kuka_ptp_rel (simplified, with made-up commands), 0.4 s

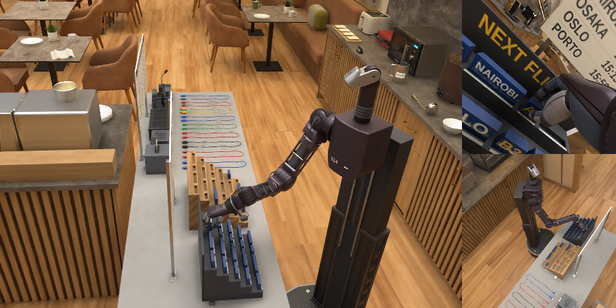R joints 21 11 -16 89 -22 -68 46, 589 -208 200, 25 -16 -95, 85 -44 30, 9, tips 12 27 104, 19 48 105, 5 48 106, -9 36 47, -18 35 43. Torso joints 906. Base. Camera 1283 876 1379, -49 -68 -54, -82 56 4

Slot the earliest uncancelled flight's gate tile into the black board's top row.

PTP_REL {A1 0.12, A2 -0.18, A3 -0.05, A4 -0.18, A5 -0.37, A6 -0.14, A7 0.14}
GRIP(19.4)
SET_thumb({thumb_x 0.3, thumb_y -7.7, thumb_z 0.8})
SET_index({index_x 0.2, index_y 7.9, index_z 0.7})
SET_middle({middle_x 0.1, middle_y 8.1, middle_z 0.6})
